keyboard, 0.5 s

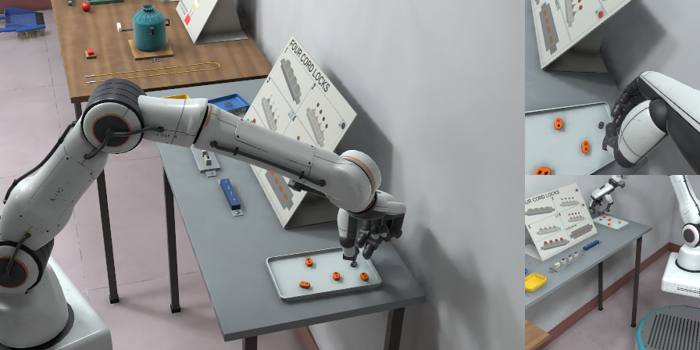R 208 1036 1310, 0 100 0, 48 0 88, 12, tips 24 48 155, 25 86 157, 5 77 174, -14 57 94, -30 55 84. Base. Camera 1077, 1 55 84, 100 -1 0

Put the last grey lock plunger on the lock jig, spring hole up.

> a11 f1 w2 z2 middle 0 2 2
